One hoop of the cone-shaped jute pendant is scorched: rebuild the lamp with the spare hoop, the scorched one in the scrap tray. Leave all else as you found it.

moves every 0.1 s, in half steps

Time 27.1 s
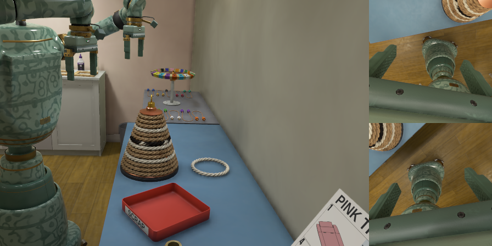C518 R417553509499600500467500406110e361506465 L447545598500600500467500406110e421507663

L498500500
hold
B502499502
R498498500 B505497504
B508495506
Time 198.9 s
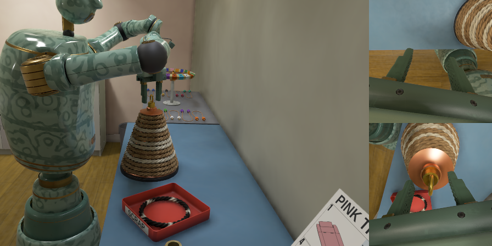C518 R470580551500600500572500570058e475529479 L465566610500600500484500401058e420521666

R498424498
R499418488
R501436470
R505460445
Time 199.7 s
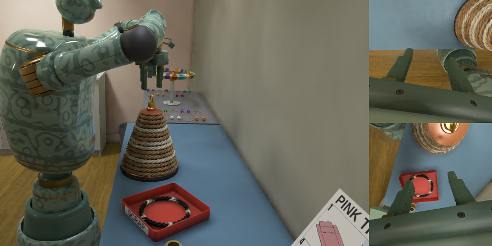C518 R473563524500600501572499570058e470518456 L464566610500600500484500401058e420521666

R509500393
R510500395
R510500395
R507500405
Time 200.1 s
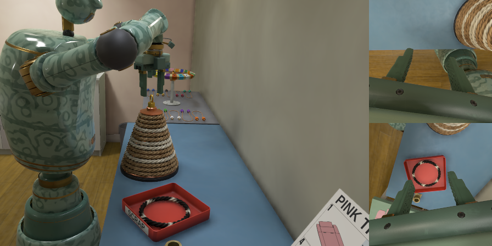C518 R475563501500600501572499570058e460520434 L464566610500600500484500401058e420521666

R505500427
R504500455
R502500482
R502500496
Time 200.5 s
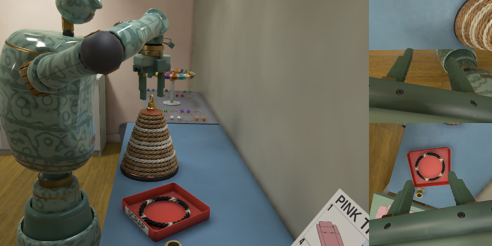C518 R476563493500600500572500570058e454522425 L464566610500600500484500401058e420521666

hold
hold
hold
hold
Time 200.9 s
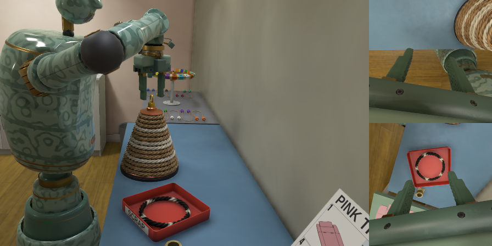C518 R476563493500600500572500570058e454522426 L464566610500600500484500401058e420521666

hold
hold
hold
hold
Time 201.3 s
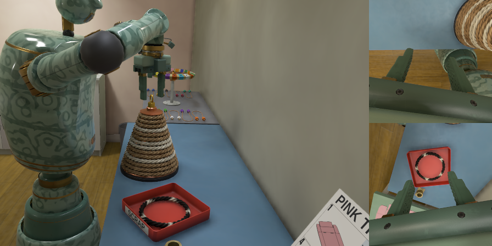C518 R476563493500600500572500570058e454521426 L464566610500600500484500401058e420521666

done
